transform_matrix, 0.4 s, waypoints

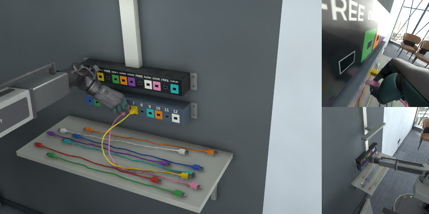R 787 -12 146, 40 -2 -91, 4 -100 4, 0, tips 15 44 121, 15 68 123, 7 32 70, -8 29 63, -17 31 56. Base. Camera -254 -810 820, 76 45 -46, 49 -87 -5
matrix: 0.914 0.040 0.403 0.787 0.052 -0.998 -0.018 -0.012 0.402 0.037 -0.915 0.146; gripper: 0.000; thumb: 0.015 0.044 0.121; index: 0.015 0.068 0.123; middle: 0.007 0.032 0.070; ring: -0.008 0.029 0.063; little: -0.017 0.031 0.056
base: 0.000 0.000 0.000

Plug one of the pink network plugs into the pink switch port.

matrix: 0.913 0.043 0.405 0.785 0.055 -0.998 -0.017 -0.011 0.403 0.037 -0.914 0.146; thumb: 0.022 0.074 0.101; index: 0.021 0.034 0.109; middle: 0.007 0.032 0.069; ring: -0.009 0.029 0.062; little: -0.016 0.031 0.056
